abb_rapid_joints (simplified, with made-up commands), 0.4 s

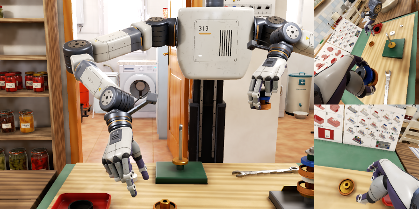R joints 68 50 -91 86 50 -33 77, 660 -235 88, 10 41 -91, 98 -22 0, 51, tips 15 1 125, 15 92 126, 6 43 74, -10 40 66, -21 39 60. L joints 59 53 -60 138 58 -77 38, 408 106 235, 0 0 -100, -76 65 0, 51, tips 16 -13 124, 24 -79 126, 6 -79 126, -10 -43 56, -22 -42 51. Torso joints 728. Base. Camera 1378 -158 423, -98 -5 -20, -5 100 0
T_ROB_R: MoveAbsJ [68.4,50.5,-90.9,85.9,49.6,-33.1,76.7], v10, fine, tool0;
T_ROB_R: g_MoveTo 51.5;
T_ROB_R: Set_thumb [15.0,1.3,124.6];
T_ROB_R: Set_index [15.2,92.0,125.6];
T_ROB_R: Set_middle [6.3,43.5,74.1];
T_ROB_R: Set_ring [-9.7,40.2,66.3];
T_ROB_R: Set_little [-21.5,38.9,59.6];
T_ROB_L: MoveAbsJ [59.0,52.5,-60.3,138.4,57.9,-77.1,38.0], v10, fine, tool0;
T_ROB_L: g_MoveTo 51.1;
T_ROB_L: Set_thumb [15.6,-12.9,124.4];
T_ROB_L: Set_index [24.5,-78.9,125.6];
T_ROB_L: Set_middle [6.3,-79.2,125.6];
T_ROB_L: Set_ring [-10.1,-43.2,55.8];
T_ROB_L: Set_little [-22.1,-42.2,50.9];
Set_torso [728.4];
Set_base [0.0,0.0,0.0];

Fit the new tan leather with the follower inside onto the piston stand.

T_ROB_R: MoveAbsJ [67.3,46.1,-92.4,83.1,52.2,-29.1,71.0], v150, fine, tool0;
T_ROB_R: Set_thumb [15.3,1.0,124.6];
T_ROB_R: Set_index [15.2,92.6,125.6];
T_ROB_R: Set_middle [6.3,43.5,74.2];
T_ROB_R: Set_ring [-9.8,40.2,66.4];
T_ROB_R: Set_little [-20.8,38.9,58.9];
T_ROB_L: MoveAbsJ [58.9,52.5,-60.3,138.5,57.7,-77.1,38.1], v10, fine, tool0;
T_ROB_L: g_MoveTo 36.5;
T_ROB_L: Set_thumb [17.1,-31.8,121.4];
T_ROB_L: Set_index [23.5,-69.3,124.4];
T_ROB_L: Set_middle [6.0,-70.2,123.6];
T_ROB_L: Set_ring [-10.2,-43.5,55.7];
T_ROB_L: Set_little [-21.8,-42.2,50.8];
Set_torso [729.7];
Set_base [0.0,0.1,0.0];
